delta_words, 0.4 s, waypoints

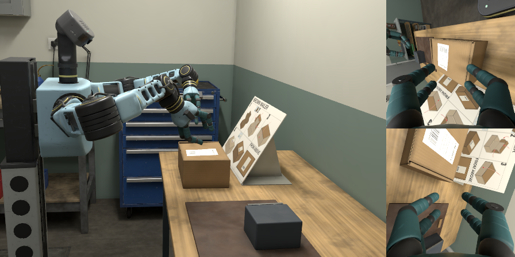R 38 322 1301, 61 71 36, 61 -71 36, 40, tips 18 -28 131, 19 28 131, -19 28 131, -19 -28 131. L 8 331 1621, 10 69 -71, -9 72 69, 56, tips 18 36 131, 19 -36 131, -19 -36 131, -19 36 131. Base. Camera 538, 1 23 97, 100 -3 0

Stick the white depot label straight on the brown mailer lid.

done
